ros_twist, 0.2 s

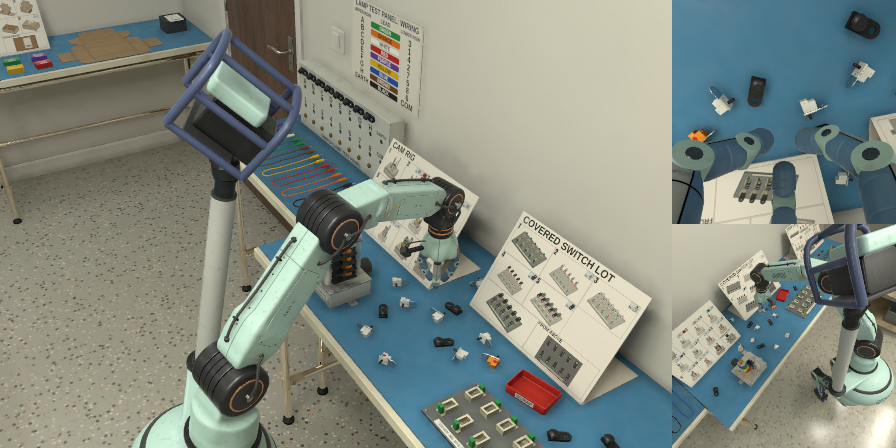R 457 326 193, 3 8 -100, 28 96 8, 20, tips 0 -17 147, 16 9 147, -16 9 146. Base. Camera 88 -1042 1284, 7 83 -55, 100 -9 -1

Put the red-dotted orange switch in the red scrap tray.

twist: {linear: {x: 0.138, y: -0.099, z: -0.126}, angular: {x: -0.06, y: -0.21, z: 1.86}}
gripper: {position: 0.019}
thumb: {thumb_x: 0.000, thumb_y: 0.000, thumb_z: 0.000}
index: {index_x: 0.000, index_y: 0.000, index_z: 0.000}
middle: {middle_x: 0.000, middle_y: 0.000, middle_z: 0.000}
cmd_vel: {linear: {x: 0.000, y: 0.000}, angular: {z: 0.00}}
